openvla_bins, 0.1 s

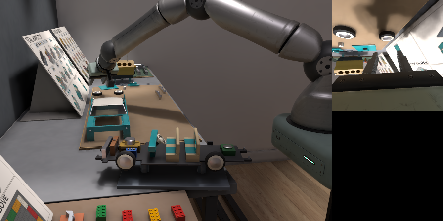R -284 -120 1244, -42 39 82, -84 17 -51, 44. Base. Camera 323, 0 -95 -30

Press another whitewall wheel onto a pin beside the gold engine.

128 129 128 127 128 130 102 128 128 128
